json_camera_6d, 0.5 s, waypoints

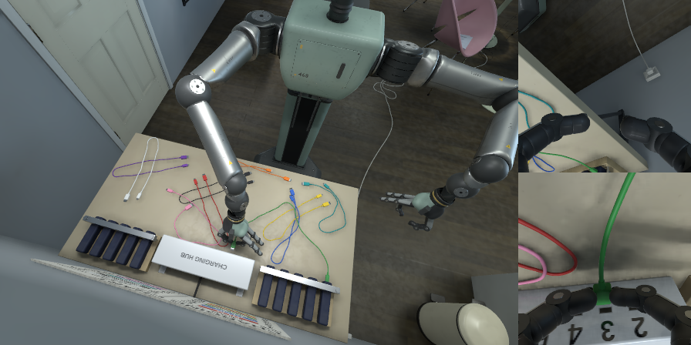R -93 270 899, -10 78 61, 97 21 -11, 10, tips 0 -16 129, 23 99 132, 0 12 131, -23 103 128. L 536 173 873, -25 58 78, 58 73 -36, 25, tips 0 23 129, 23 -103 129, 0 -20 131, -23 -103 129. Base. Camera 966, 5 -46 -89
{"right": {"position": [-0.093, 0.270, 0.899], "rotation": [0.213, -0.586, 0.782, 0.972, 0.205, -0.111], "gripper": 0.010, "thumb": [0.000, -0.016, 0.129], "index": [0.023, 0.099, 0.132], "middle": [0.000, 0.012, 0.131], "ring": [-0.023, 0.103, 0.128]}, "left": {"position": [0.536, 0.173, 0.873], "rotation": [0.776, -0.366, 0.514, 0.582, 0.731, -0.357], "gripper": 0.025, "thumb": [0.000, 0.023, 0.129], "index": [0.023, -0.103, 0.129], "middle": [0.000, -0.020, 0.131], "ring": [-0.023, -0.103, 0.129]}, "base": [0.000, 0.000, 0.000]}

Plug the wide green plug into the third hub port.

{"right": {"position": [-0.096, 0.285, 0.890], "rotation": [0.208, -0.590, 0.780, 0.974, 0.194, -0.113], "gripper": 0.000, "thumb": [0.000, 0.002, 0.117], "index": [0.023, 0.099, 0.132], "middle": [0.000, -0.015, 0.111], "ring": [-0.023, 0.103, 0.128]}, "left": {"position": [0.536, 0.173, 0.873], "rotation": [0.776, -0.366, 0.514, 0.582, 0.731, -0.357], "gripper": 0.025, "thumb": [0.000, 0.022, 0.129], "index": [0.023, -0.103, 0.129], "middle": [0.000, -0.020, 0.131], "ring": [-0.023, -0.103, 0.128]}, "base": [0.000, 0.000, 0.000]}
